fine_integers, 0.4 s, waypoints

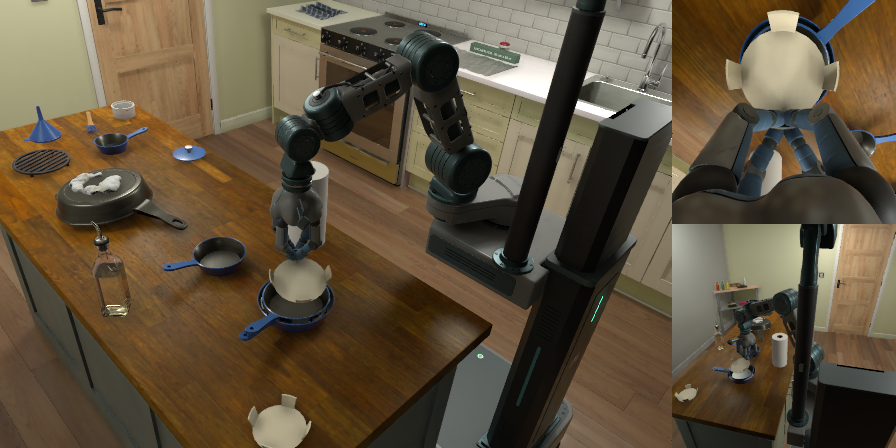R 265 512 123, -1 0 -100, 98 20 -1, 2, tips 0 -10 156, 11 0 157, 0 10 156, -11 0 156. Base. Camera -419 1122 818, 57 -60 -56, -70 -71 5
26487,51162,12297,-19877,-24223,37,163,0,-1017,15554,1072,0,15650,0,1046,15611,-1104,0,15622,0,0,0

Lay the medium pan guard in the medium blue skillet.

26373,51168,12400,-19913,-24277,70,0,0,989,14250,-2269,0,12976,0,-2243,12980,2196,0,12981,534,0,3
